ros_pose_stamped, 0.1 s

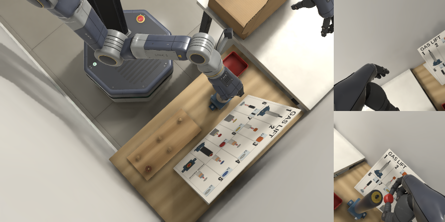R 573 -5 255, 3 0 -100, 100 9 3, 9, tips 18 30 107, 18 63 108, 6 45 62, -10 42 56, -22 42 51. L 619 274 405, 0 0 -100, -100 0 0, 96, tips 15 12 123, 21 -106 124, 4 -106 125, -13 -107 122, -28 -104 102. Camera 613 -333 1351, -12 13 -98, 73 68 0
right_pose: {position: {x: 0.5733, y: -0.0049, z: 0.2547}, orientation: {x: 0.674, y: 0.738, z: 0.011, w: 0.011}}
right_gripper: {position: 0.0093}
right_thumb: {thumb_x: 0.0178, thumb_y: 0.0297, thumb_z: 0.1066}
right_index: {index_x: 0.0182, index_y: 0.0629, index_z: 0.1081}
right_middle: {middle_x: 0.0062, middle_y: 0.0451, middle_z: 0.0623}
right_ring: {ring_x: -0.0101, ring_y: 0.0424, ring_z: 0.0560}
right_little: {little_x: -0.0219, little_y: 0.0421, little_z: 0.0506}
left_pose: {position: {x: 0.6187, y: 0.2744, z: 0.4052}, orientation: {x: 0.707, y: -0.707, z: -0.001, w: 0.000}}
left_gripper: {position: 0.0960}
left_thumb: {thumb_x: 0.0150, thumb_y: 0.0120, thumb_z: 0.1231}
left_index: {index_x: 0.0211, index_y: -0.1056, index_z: 0.1242}
left_middle: {middle_x: 0.0040, middle_y: -0.1062, middle_z: 0.1253}
left_ring: {ring_x: -0.0126, ring_y: -0.1069, ring_z: 0.1215}
left_little: {little_x: -0.0282, little_y: -0.1044, little_z: 0.1022}

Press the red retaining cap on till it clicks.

right_pose: {position: {x: 0.5772, y: 0.0151, z: 0.2579}, orientation: {x: 0.674, y: 0.739, z: 0.013, w: 0.011}}
right_gripper: {position: 0.0000}
right_thumb: {thumb_x: 0.0195, thumb_y: 0.0479, thumb_z: 0.0971}
right_index: {index_x: 0.0219, index_y: 0.0445, index_z: 0.0974}
right_middle: {middle_x: 0.0062, middle_y: 0.0443, middle_z: 0.0628}
right_ring: {ring_x: -0.0106, ring_y: 0.0419, ring_z: 0.0566}
right_little: {little_x: -0.0215, little_y: 0.0421, little_z: 0.0505}
left_pose: {position: {x: 0.6186, y: 0.2743, z: 0.4053}, orientation: {x: 0.707, y: -0.707, z: -0.001, w: 0.000}}
